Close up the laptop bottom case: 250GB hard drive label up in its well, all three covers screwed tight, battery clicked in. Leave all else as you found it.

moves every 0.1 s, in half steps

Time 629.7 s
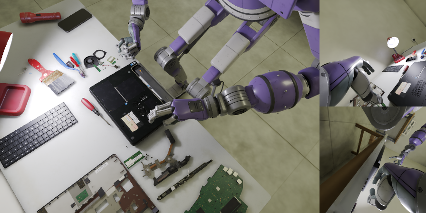C564 R472692406424520438563502423006t518532606i518562608m507544574r490540566e490617494 L513662319440579488577561515070t515496625i524411626m507410625r490460566e632622343

R496490504532490477500
R496490504539488474500
R496486504543486470500
R496486504543486470500
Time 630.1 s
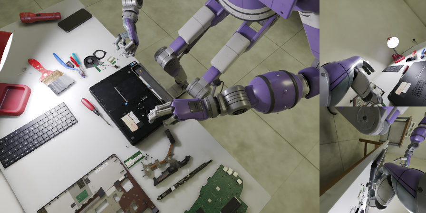C564 R471691407436550442571509430011t518529606i517566608m507544574r490540566e480605498 L513662319440579488577561515070t515496625i524411626m507410625r490460566e632622343

R496490504543486470500
R496492502543484468500
R496494502543486468500
R494496503543486468500e453484467
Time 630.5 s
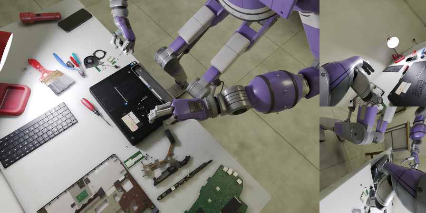C564 R471690408453575454579513440011t518529606i517566608m507544574r490540566e470597495 L513662319440579488577561515070t515496625i524411626m507410625r490460566e632622343

R498502502544486466500
R496506502542486466500
R498512500542488464500
R496514498540488464500
